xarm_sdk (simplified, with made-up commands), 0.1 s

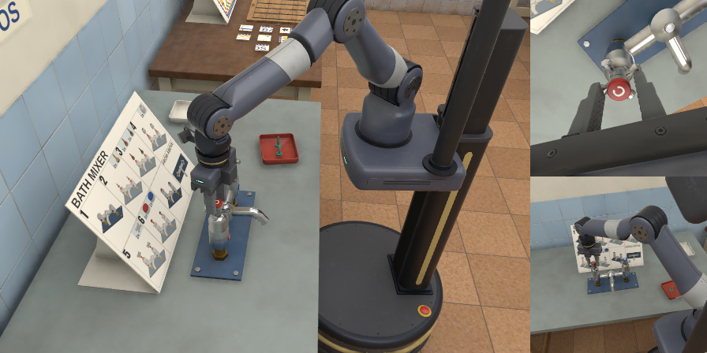R 514 378 1009, 0 0 -100, -42 -91 0, 36. Base. Camera 430 1111 1732, -2 -75 -66, -100 1 2
arm.set_servo_cartesian([513.7, 377.8, 1008.7, -179.9, 0.0, -24.8])
arm.set_gripper_position(275)
base.move(0.0, 0.0, 0.0)

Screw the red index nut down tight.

arm.set_servo_cartesian([512.9, 378.0, 1008.7, -180.0, 0.0, 4.7])
